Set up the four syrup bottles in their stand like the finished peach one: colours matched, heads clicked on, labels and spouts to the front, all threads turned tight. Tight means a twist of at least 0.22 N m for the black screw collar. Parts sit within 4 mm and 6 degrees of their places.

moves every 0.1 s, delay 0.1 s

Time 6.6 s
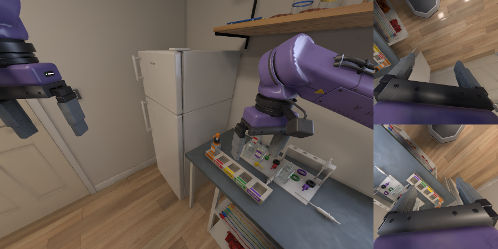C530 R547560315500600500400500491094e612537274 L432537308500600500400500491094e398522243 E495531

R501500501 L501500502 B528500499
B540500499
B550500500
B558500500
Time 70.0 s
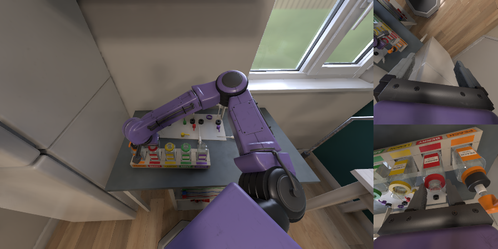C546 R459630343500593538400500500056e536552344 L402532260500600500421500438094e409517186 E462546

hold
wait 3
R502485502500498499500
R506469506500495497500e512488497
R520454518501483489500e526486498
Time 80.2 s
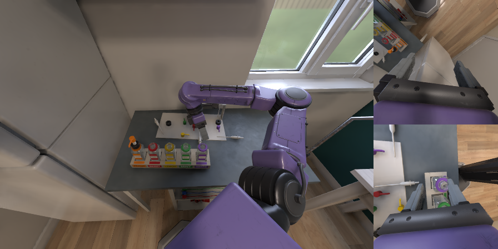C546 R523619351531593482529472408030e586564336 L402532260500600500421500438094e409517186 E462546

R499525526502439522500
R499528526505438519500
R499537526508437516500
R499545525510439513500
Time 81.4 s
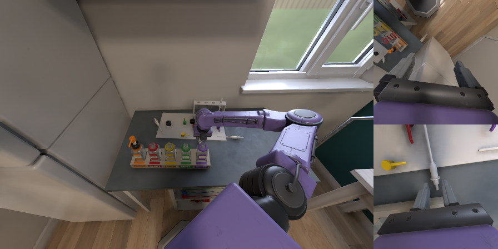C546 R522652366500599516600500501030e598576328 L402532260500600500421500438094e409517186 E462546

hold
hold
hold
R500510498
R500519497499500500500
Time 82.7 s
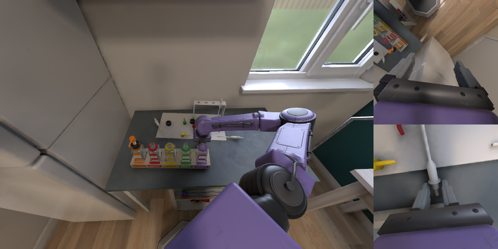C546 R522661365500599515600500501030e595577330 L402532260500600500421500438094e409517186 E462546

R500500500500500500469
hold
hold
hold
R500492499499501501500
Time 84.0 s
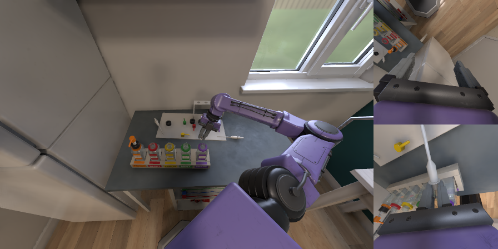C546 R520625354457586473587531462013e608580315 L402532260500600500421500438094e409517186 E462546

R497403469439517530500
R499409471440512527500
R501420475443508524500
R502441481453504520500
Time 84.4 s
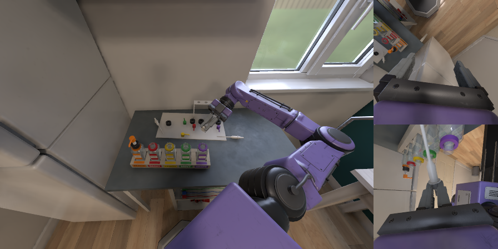C546 R519595344428538442568519429013e611582310 L402532260500600500421500438094e409517186 E462546

R502466488465502514500
R502488493479500508500
R501500497489500504500
R500504498
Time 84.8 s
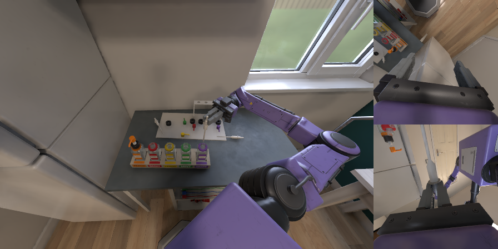C546 R520584340423503436564501423013e612583308 L402532260500600500421500438094e409517186 E462546

hold
hold
R500500500
hold
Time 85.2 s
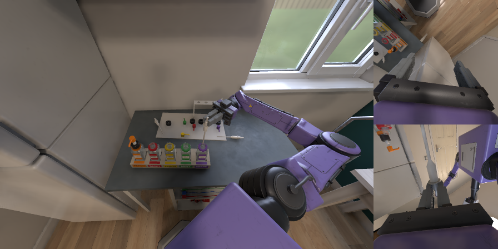C546 R520585340423501436564500423013e612583308 L402532260500600500421500438094e409517186 E462546

hold
R500509500501500499500
R500520500
R500538500
R500551500501500499500
R500557500
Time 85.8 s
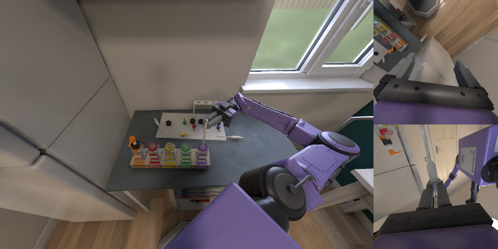C546 R520590340423502436564500423013e612583308 L402532260500600500421500438094e409517186 E462546

R500555499
R500547499
R500537499
R500529500
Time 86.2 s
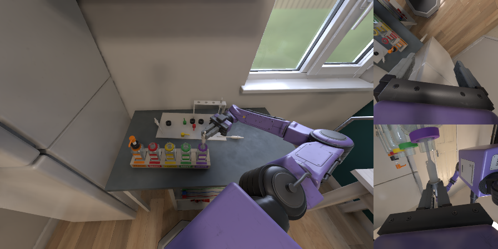C546 R520610339423502436564500423013e610582312 L402532260500600500421500438094e409517186 E462546

R500525500
R501524500
R500525500
R500523500501499497500
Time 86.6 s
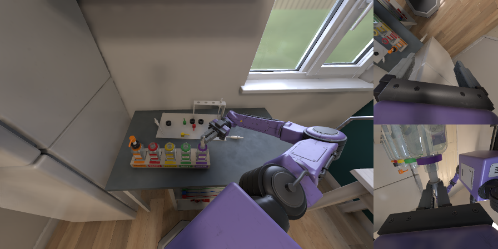C545 R520616340423502436564501423013e609582315 L402532260500600500421500438094e409517187 E462546

R500520500502499496500
hold
hold
R501504501501500498500
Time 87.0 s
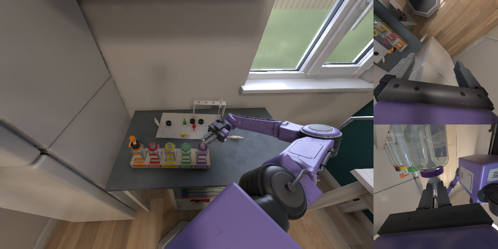C545 R520620340424503436564501424013e608582317 L402532260500600500421500438094e409517187 E462546

R501501501500500499500
R501500501
hold
R500500500500500499500
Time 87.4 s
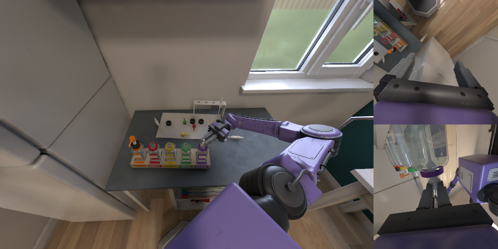C546 R520620340424503436564500424013e608582315 L402532260500600500421500438094e409517186 E462546

hold
hold
R500500500500500500511
hold
hold
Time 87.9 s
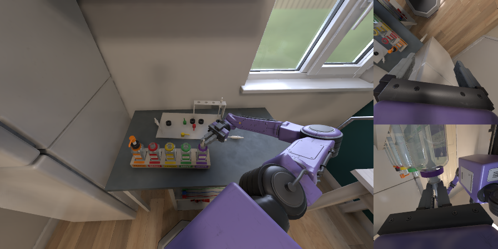C546 R520620339424503436564500424024e608582315 L402532260500600500421500438094e409517186 E462546

hold
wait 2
R502486502500500498500
R508474505501501495500
R526470515504503484500
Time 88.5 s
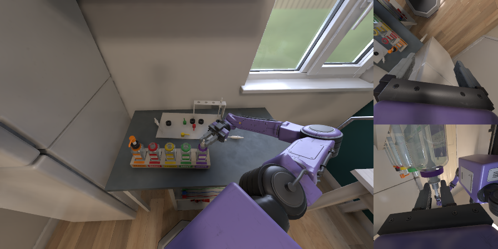C546 R520618340424503436564500424024e609582313 L402532260500600500421500438094e409517186 E462546

R546479525507506472500
R562499535510509463500
R571518540511512459506e509492482
R574534543512515458500
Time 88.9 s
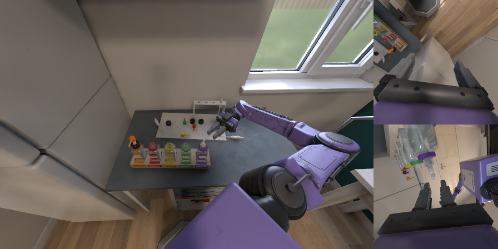C545 R534613348425531442557488419024e613582305 L402532260500600500421500438094e409517186 E462546

R575542544513517459500
R575545544515520461500
R576546544516521463500
R575547544517523465500
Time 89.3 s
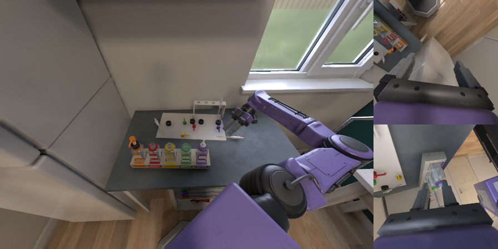C546 R558626362438570464533481407030e615581301 L402532260500600500421500438094e409517186 E462546

R573548542517523468500
R564549537516521473500
R552547530515517479500
R535539520511512486500
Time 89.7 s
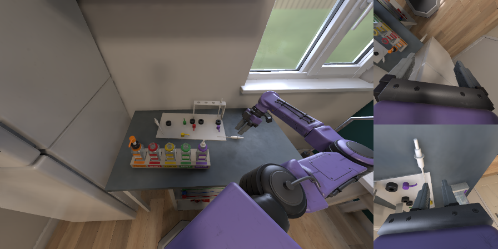C546 R580641375460591491504492400030e616582298 L402532260500600500421500438094e409517186 E462546

R520529511
R509518505503503496500
R503511502
hold
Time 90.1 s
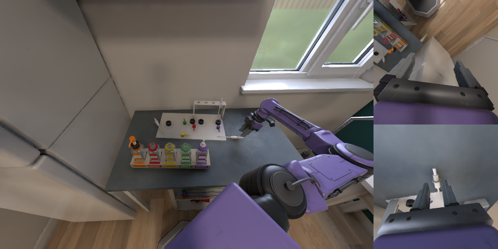C546 R587650379468595501495499400030e616583297 L402532260500600500421500438094e409517186 E462546

hold
R500501500
hold
hold
R499510498500501500500
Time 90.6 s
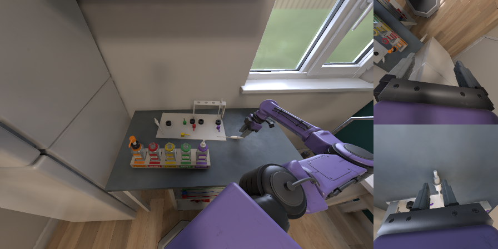C546 R587652380469595501495500400030e616583297 L402532260500600500421500438094e409517186 E462546

R499519497
R499525497500502500500
R499524499
R500518499
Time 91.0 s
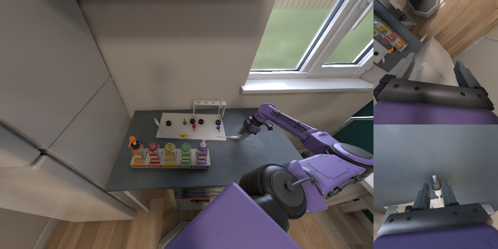C546 R587658379469595502493499400030e616584298 L402532260500600500421500438094e409517186 E462546

R500512500501500500500
hold
hold
hold
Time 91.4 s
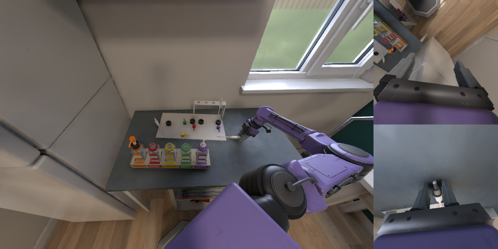C546 R587661379469595502493500400030e616584298 L402532260500600500421500438094e409517186 E462546

hold
R500500500500500500469
hold
hold
hold
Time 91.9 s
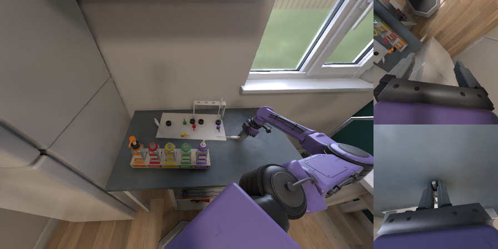C546 R587661379469595502493500400013e616584298 L402532260500600500421500438094e409517186 E462546

R498493499499501500500
R494479497497503501500
R483462492491509502500
R468447485482517503500
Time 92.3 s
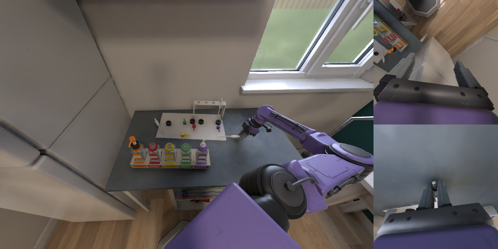C546 R585656378468595501490497401013e616583297 L402532260500600500421500438094e408517186 E462546

R453440478473526503500
R442438473466531501500
R436440470462534499500
R433442469459535497500
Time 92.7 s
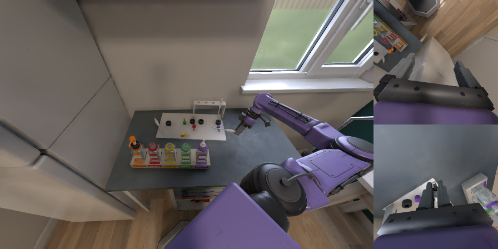C546 R569637370464591482460467415013e615576302 L402532260500600500421500438094e409517186 E462546

R432443468458535495500
R431443468457534492500
R431442468457533490500
R431442468456531487500
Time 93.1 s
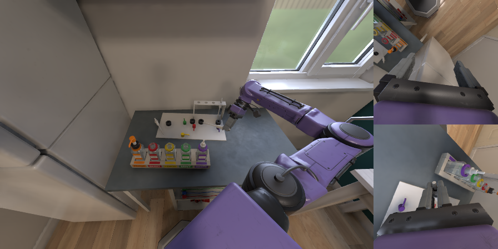C546 R547618360458580457430441459013e611572311 L402532260500600500421500438094e409517186 E462546

R431441469456530485500
R431441469455528482500
R431441469455526480500
R431441469454523478500
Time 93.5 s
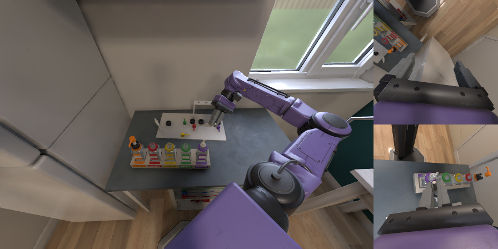C546 R528602351455565439416447506013e606572319 L402532260500600500421500438094e409517186 E462546

R433447470455520477500
R436455472457517476500
R447471477464513480500
R463489484475509486500
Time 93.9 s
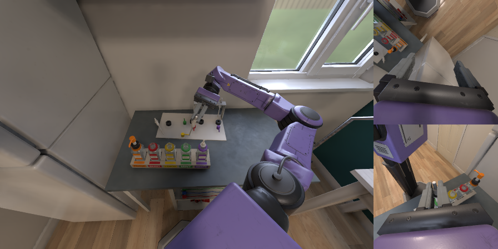C546 R505585341454540421412487545013e594575332 L402532260500600500421500438094e409517186 E462546

R480501491485505492500
R491507496
R497506499
hold
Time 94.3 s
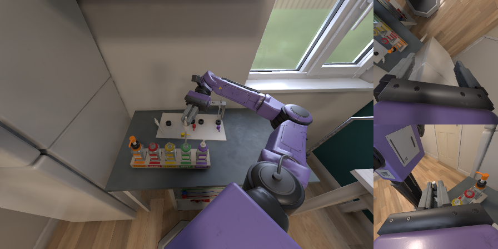C546 R499585338453533418413500550013e592576333 L402532260500600500421500438094e408517186 E462546

hold
hold
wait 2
R500509500501500499500
R500520499502500499500
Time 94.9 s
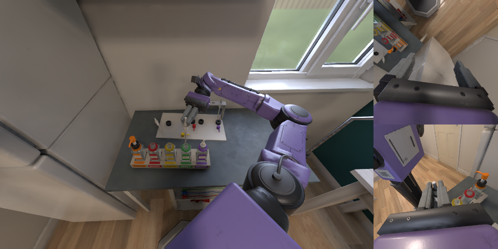C546 R499586339453533418413500550013e592576333 L402532260500600500421500438094e409517186 E462546

R500538499
R500551499
R500556500
R500555500
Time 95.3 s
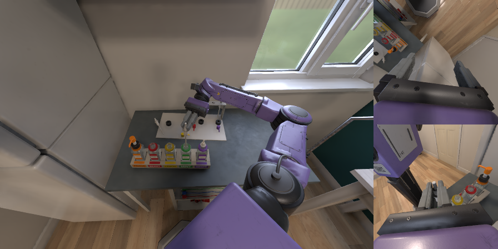C546 R499595338453535419413500550013e592577333 L402532260500600500421500438094e409517186 E462546

R500545500
R500536500
R500528499
R500525499
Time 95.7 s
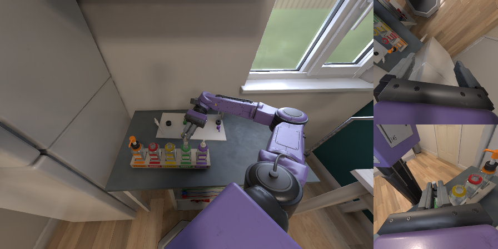C546 R499612338453535419413500550013e591580334 L402532260500600500421500438094e409517186 E462546

R501523500
R500526500e497509501
R500524500502500498500
R500521500503500497500
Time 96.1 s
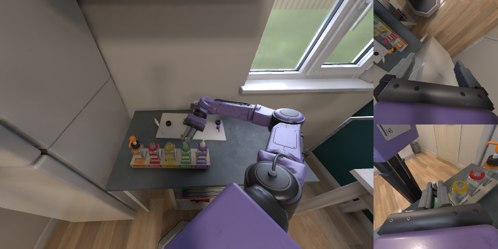C545 R499618339453534419413499550013e590582335 L402533260500600500421500438094e408517187 E462546

R500515500
hold
R501504500501500499500
R501501500500500499500
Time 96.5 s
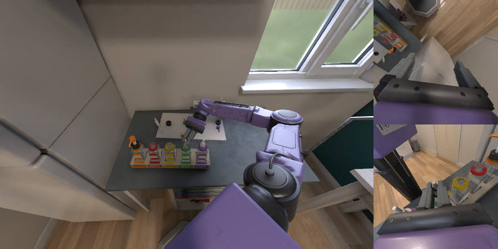C545 R499621339453535419414499550013e590582335 L402532260500600500421500438094e408517187 E462546

R500500500
hold
hold
hold
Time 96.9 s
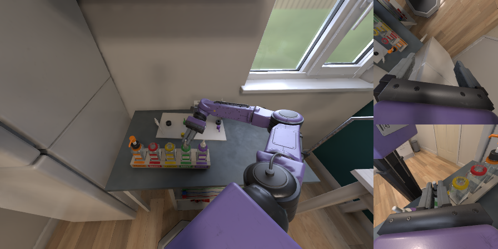C546 R499620338453535419414500550013e590582334 L402532260500600500421500438094e409517186 E462546

hold
R500500500500500500511
hold
hold
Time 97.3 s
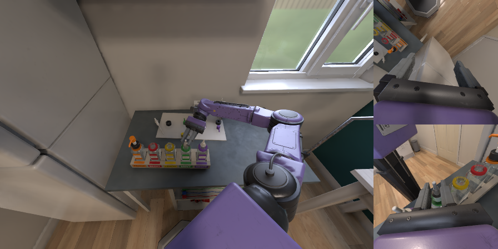C546 R499620338453535419414500550024e590582334 L402532260500600500421500438094e409517186 E462546

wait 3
R500486501
R499470504502499500500
R494452514509498501500
R487447527519496502500
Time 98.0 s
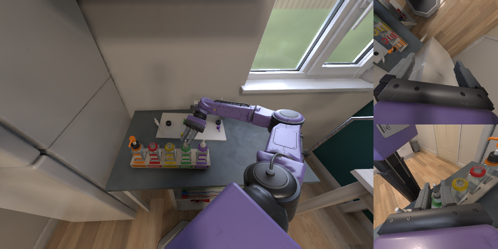C546 R499615339453536419413499550024e591580334 L402532260500600500421500438094e409517186 E462546

R478465547532492503500
R470491564542488504500e456499526
R467520574547485503500e447503528
R466538576548483502530e446508524
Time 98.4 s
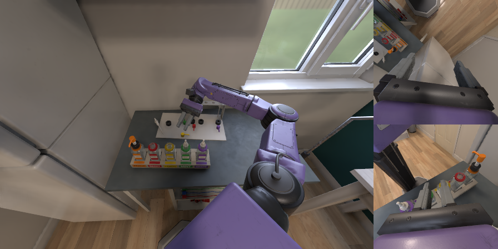C545 R492605354458561432410480538024e579579342 L402532260500600500421500438094e409517186 E462546

R468548576547481500500
R469551575546479497500
R470552575545478494500
R469552575544477492500e444513508
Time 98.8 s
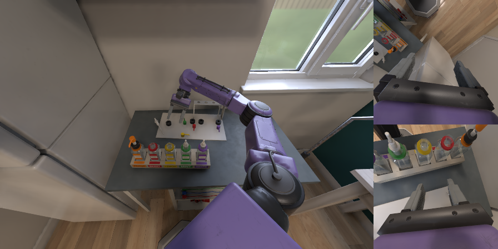C546 R481620379469588463405468504054e561581347 L402532260500600500421500438094e409517186 E462546

R470554573542476490500e445517503
R472556569539477488500e445519499
R477555559533480489500
R483552546526484490500
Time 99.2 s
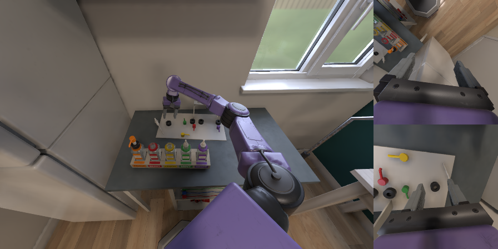C546 R472637402484599500407485468054e542586348 L402532260500600500421500438094e409517186 E462546

R489542530518489493500
R494531517511494495500
R498520508
R500513503
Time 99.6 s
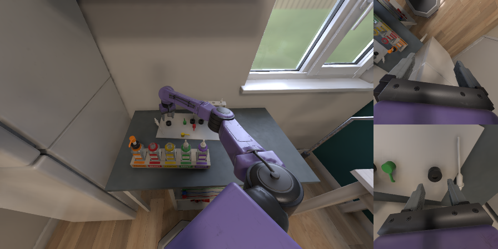C546 R468649412491598517410499456054e535590346 L402532260500600500421500438094e409517186 E462546

hold
hold
hold
hold
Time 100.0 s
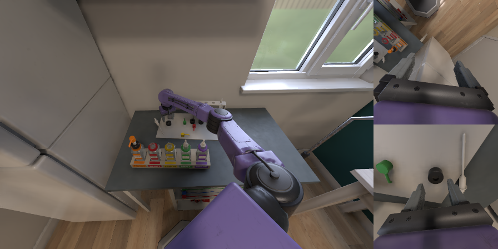C546 R468652412491598518411500455054e534590346 L402532260500600500421500438094e409517186 E462546

R500509498
R499517497
R499521497
R499519498
